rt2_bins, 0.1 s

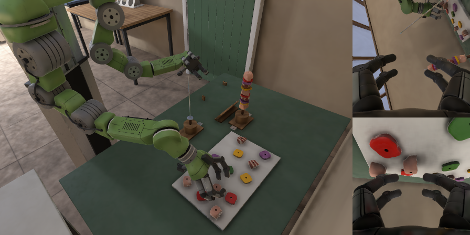R 644 -278 52, 70 -6 -71, 9 100 0, 44, tips 18 -31 130, 18 30 130, -18 30 130, -18 -29 130. L 464 188 214, 41 -87 28, 62 4 -79, 60, tips 18 38 139, 18 -38 138, -18 -38 138, -18 38 139. Base. Camera 649 -670 670, -26 72 -65, 96 28 -7

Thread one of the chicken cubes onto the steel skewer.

0 128 128 123 128 128 128 186 128 134 126 128 121 125 128 121 125 128 135 126 128 128 128 128 128 128 134 128 128 128 128 128 128 128 128 128 128 128 128 128 128 128
